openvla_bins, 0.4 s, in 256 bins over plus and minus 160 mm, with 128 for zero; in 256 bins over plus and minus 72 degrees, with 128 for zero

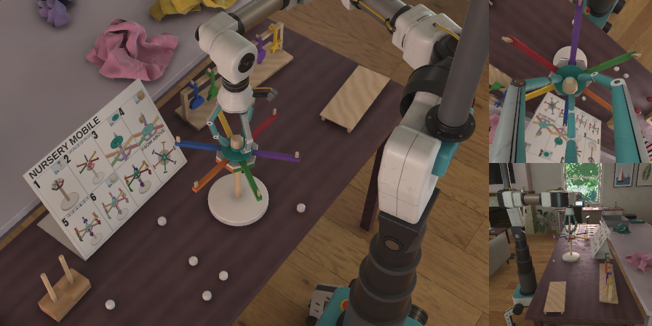R -18 -51 1705, 1 61 79, -55 66 -51, 39, tips 0 -27 199, 23 11 199, -21 15 199. Base. Camera 1574, -1 -61 -79

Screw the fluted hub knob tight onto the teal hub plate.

128 125 126 127 102 94 60 128 128 128 128 129 128 127 128 128 128 128 128
